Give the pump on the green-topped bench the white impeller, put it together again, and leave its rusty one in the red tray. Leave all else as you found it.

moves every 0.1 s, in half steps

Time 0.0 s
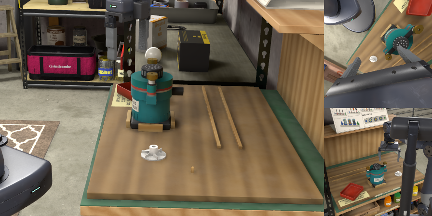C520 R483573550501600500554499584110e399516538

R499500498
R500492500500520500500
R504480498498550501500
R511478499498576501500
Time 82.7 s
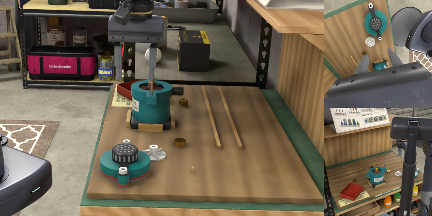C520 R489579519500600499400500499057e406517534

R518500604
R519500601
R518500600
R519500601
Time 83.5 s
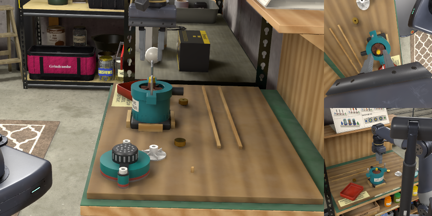C520 R497580563500600499400500499031e415519543

R503530519
R500522504
hold
hold
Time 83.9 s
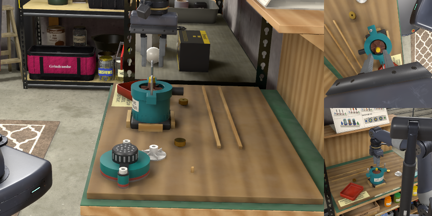C520 R498585566500600500400500499031e416520544

hold
R497516499
R497532499
R497536499
R499530498
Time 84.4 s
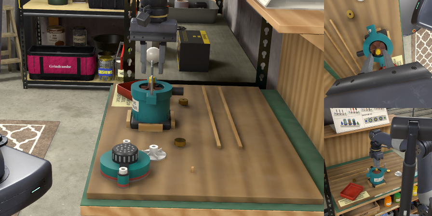C520 R498590566500600500400500499031e417520544

R499524498
R498518496
R499510498
R497502499
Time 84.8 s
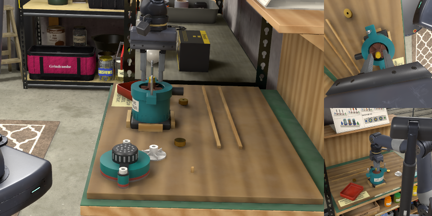C520 R498594566500600500400500499031e418520544

hold
hold
R499498498500500500476
hold
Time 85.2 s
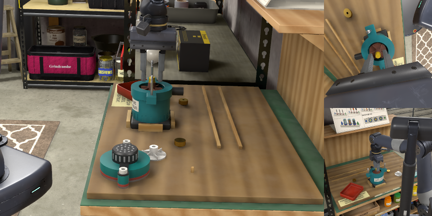C520 R498594566500600500400500499025e418520544

hold
hold
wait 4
R499494498
R499488498
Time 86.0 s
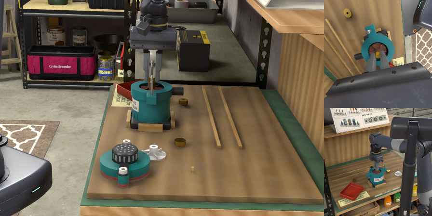C520 R498594566500600500400500499015e418520544

R499482498
R499478498
R497472499
R497486499
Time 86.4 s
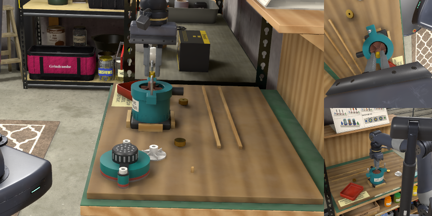C520 R498591566500600500400500499015e417520544

hold
R499498498
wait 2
R496478497
R497458495
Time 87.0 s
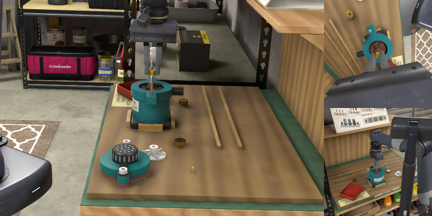C520 R498589566500600500400500499015e417520544

R490448482
R483450468
R470464446
R462482425
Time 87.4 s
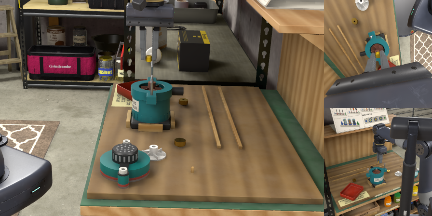C520 R494579560500600500400500499015e412518541

R456494410
R455502408
R455516413
R460532422500500500500
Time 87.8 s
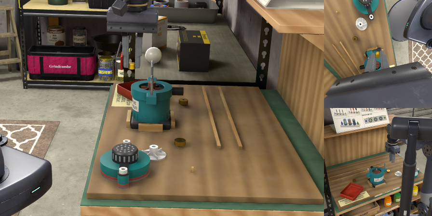C520 R485580540500600500400500499015e401516537

R469554442
R479576461
R490590481
R496598493
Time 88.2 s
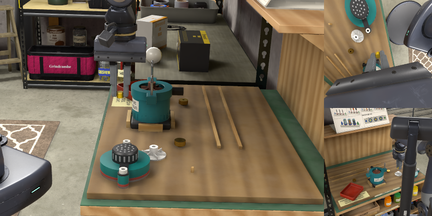C520 R480595531500600500400500499015e399516536

R497598499
R497596499
R497580499
R499560498
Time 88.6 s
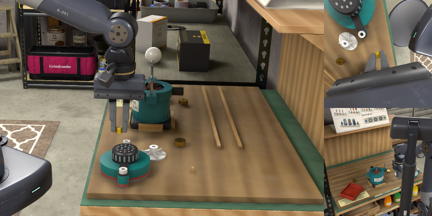C520 R480616531500600500400500499015e406517536

R500538500
R500520500
R497508499
R497502499500500500515
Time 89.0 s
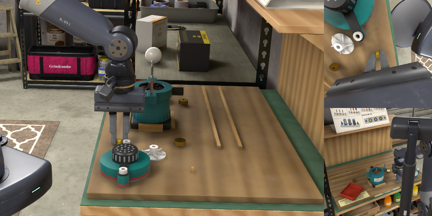C520 R480622531500600500400500499015e409518536

hold
hold
hold
hold
hold
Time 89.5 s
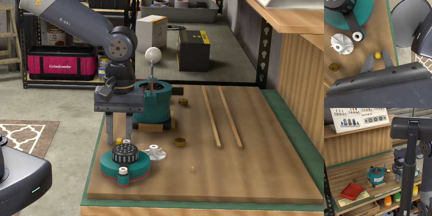C520 R480622531500600500400500499030e409518536

R499476498
R499450498
R499426498
R500412500
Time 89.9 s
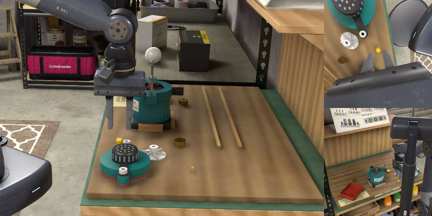C520 R480610531501600500400501499030e404517536

R500404500
R501402502
R505404509
R511412524
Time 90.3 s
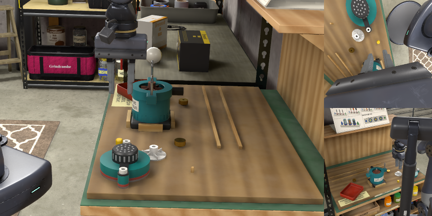C520 R481589533501600500400501499030e398516536

R521428543
R531448561
R539472577
R541488585
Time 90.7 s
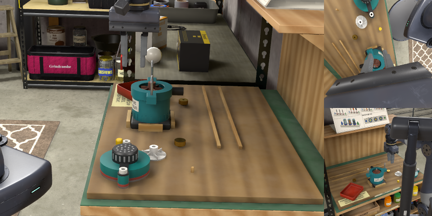C520 R488579547500600500400500499030e403516538

R542498586
R540504583
R533520569
R522534549
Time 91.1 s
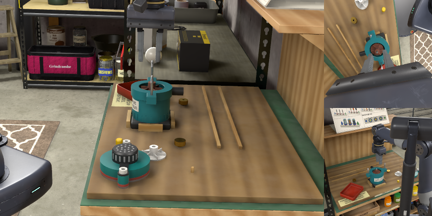C520 R496581562500600500400500499030e414519542

R512538526
R505534509
R501522502
hold
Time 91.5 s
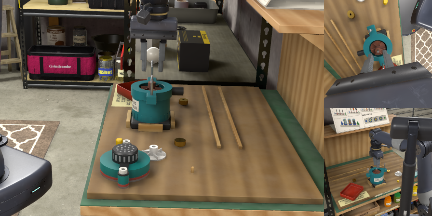C520 R498588566500600500400500499030e417520544

hold
hold
R496514497
R497532499
R497536499
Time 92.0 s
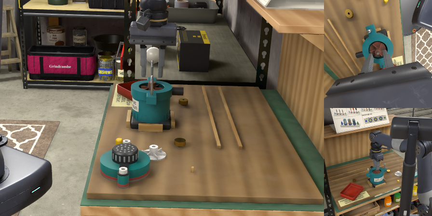C520 R498592566500600500400500499030e417520544

R499528498
R499522498
R498518496
R497510499
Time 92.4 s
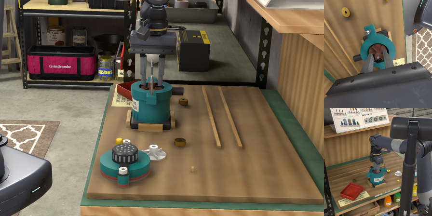C520 R498597566500600500400500499030e418520544

R497502499
hold
R499498498500500500478
hold
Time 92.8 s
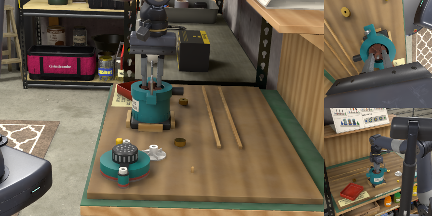C520 R498597566500600500400500499021e418520544

hold
hold
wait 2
R497488499
R497476499
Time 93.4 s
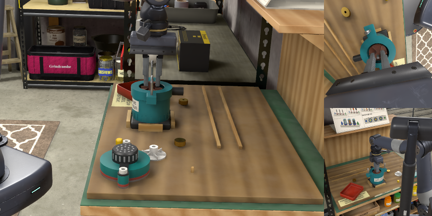C520 R498597566500600500400500499018e418520544

R497464499
R499456498
R499448498
R498426501
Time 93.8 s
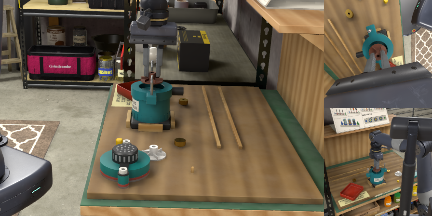C520 R498589566500600500400500499018e417520544

R497414515
R493426533
R491466559
R488486584
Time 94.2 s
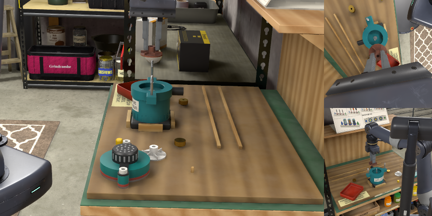C520 R496576576500600500400500499018e417520546

R486496601
R487498605
R487502605
R486508603
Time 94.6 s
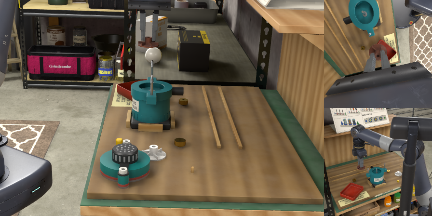C520 R494576599500600500400500499018e421523554

R486526596
R488546582
R491572555
R494592531
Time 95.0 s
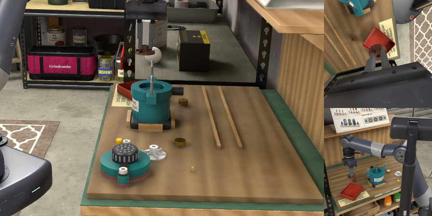C520 R492588615500600500400500499018e425526563

R498600513
R499596503
R498576496
R498550496
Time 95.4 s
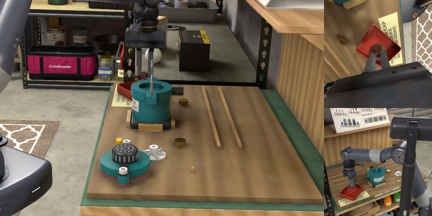C520 R491607616500600500400500499018e427528565

R498524496
R499508498
hold
hold
R499514498
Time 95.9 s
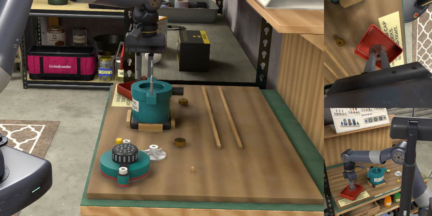C520 R492609616500600500400500499018e428528565

R499532498499500498500
R498536496
R498528496
R499520498
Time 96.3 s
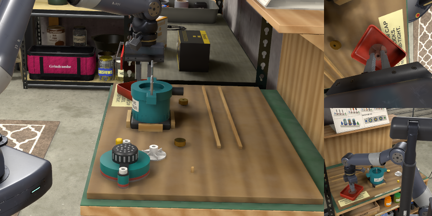C520 R492616616501600500400501499018e429529566

R499512498
R499506498
R499502498500500500513
hold
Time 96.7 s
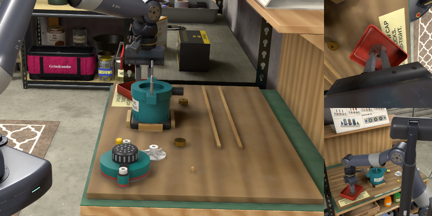C520 R492618616500600500400500499023e429530567

hold
hold
hold
hold
R499470498
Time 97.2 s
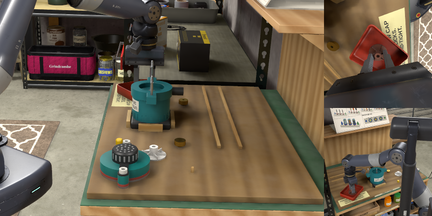C520 R492618616500600500400500499031e429530567

R499440498
R499414498
R499398498500500500503
R499390494
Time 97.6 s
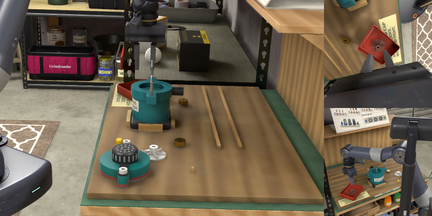C520 R492598616501600500400501499034e426527564

R500392484
R503408460
R505428434
R506454410
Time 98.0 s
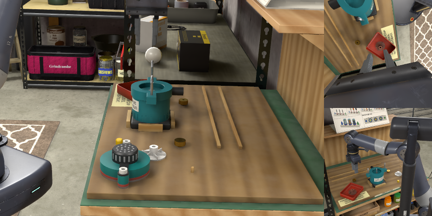C520 R492580605501600500400501499034e423524559

R507480396
R509492391
R510496388
R509500386
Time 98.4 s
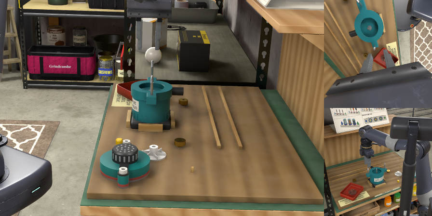C520 R495579581501600500400501499034e417520549

R509500386
R508498389
R508498389500500500500
R508500389
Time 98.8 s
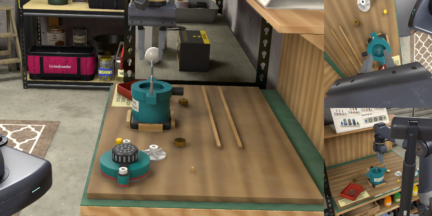C520 R497579557500600501400500499034e414519542

R510498388
R508498389
R508502389
R508516393
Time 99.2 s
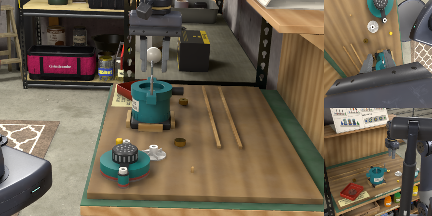C520 R499579533501600500400501499034e414519536

R508532402
R505558425
R502582449
R500596475
